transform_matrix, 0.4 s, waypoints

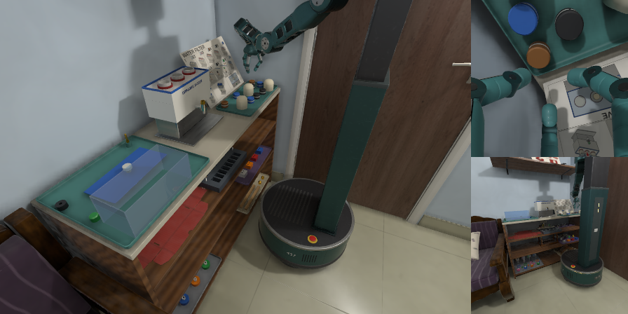R 511 -337 888, 12 -6 -99, 82 57 6, 44, tips 0 -31 152, 26 15 152, -26 15 152. Base. Camera -75 1032 1362, 36 -71 -61, -90 -44 -2
matrix: -0.565 0.817 0.116 0.511 0.817 0.574 -0.060 -0.337 -0.115 0.061 -0.992 0.888; gripper: 0.044; thumb: 0.000 -0.031 0.152; index: 0.026 0.015 0.152; middle: -0.026 0.015 0.152
base: 0.000 0.000 0.000

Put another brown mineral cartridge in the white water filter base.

matrix: -0.413 0.904 0.112 0.500 0.903 0.422 -0.080 -0.356 -0.119 0.068 -0.991 0.874; gripper: 0.045; thumb: 0.000 -0.030 0.153; index: 0.027 0.015 0.152
